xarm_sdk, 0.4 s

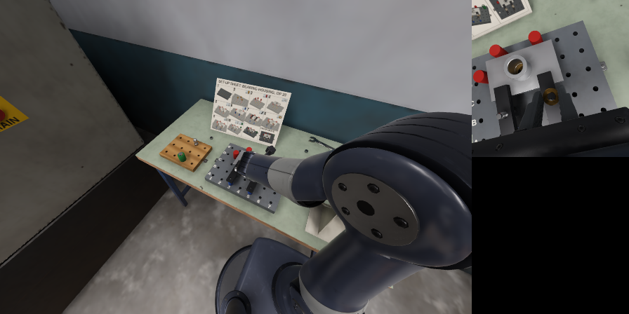R 367 267 131, 50 -1 -86, -2 -100 0, 25. Base. Head 28 52. Camera 6 189 698, 54 28 -79, 46 -89 0
arm.set_servo_cartesian([366.8, 267.2, 130.7, 179.9, -30.2, -0.9])
arm.set_gripper_position(192)
base.move(0.0, 0.0, 0.0)
head.move(27.6, 52.4)

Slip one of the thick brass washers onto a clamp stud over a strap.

arm.set_servo_cartesian([359.6, 275.2, 119.5, 180.4, -29.8, -0.6])
arm.set_gripper_position(2)
base.move(0.1, 0.1, 0.0)
head.move(27.5, 52.4)
